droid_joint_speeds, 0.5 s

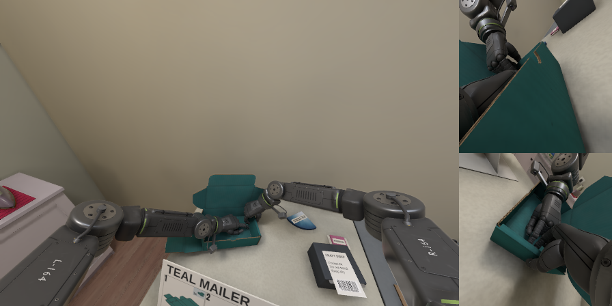R joints 73 41 -103 80 119 -44 -70, 513 -140 836, 1 -1 -100, 2 100 -1, 7, tips 12 25 105, 14 50 104, 5 38 50, -8 36 48, -18 35 44. L joints 75 16 -122 80 107 2 -27, 493 -73 801, 10 -27 -96, -32 90 -29, 0, tips 28 -66 79, 24 -92 102, 5 -34 54, -8 -32 49, -19 -32 46. Torso joints 759. Base. Camera 140 -10 1449, 83 -8 -55, -10 -100 0

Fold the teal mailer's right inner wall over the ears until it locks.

[0.06, -0.01, -0.03, 0.02, -0.04, -0.05, 0.04, 1.00, 0.000, 0.000, 0.000, 0.000, 0.000, 0.000, 0.000, 0.000, 0.000, 0.000, 0.000, 0.000, 0.000, 0.000, 0.000, 0.46, -0.17, -0.57, 0.20, 0.45, 0.21, 0.12, 1.00, 0.000, 0.000, 0.000, 0.000, 0.000, 0.000, 0.000, 0.000, 0.000, 0.000, 0.000, 0.000, 0.000, 0.000, 0.000, 0.000, 0.000, 0.000, 0.000]
